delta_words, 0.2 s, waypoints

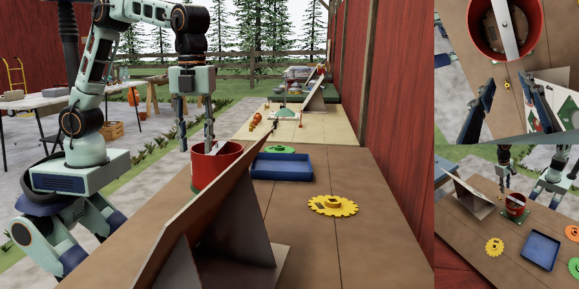R -57 218 791, 0 100 -1, 96 0 -27, 50. Base. Camera 417, -1 27 96, 100 2 0

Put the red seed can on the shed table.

R right 26 up 13 away 47 tipaway 0 B500500500
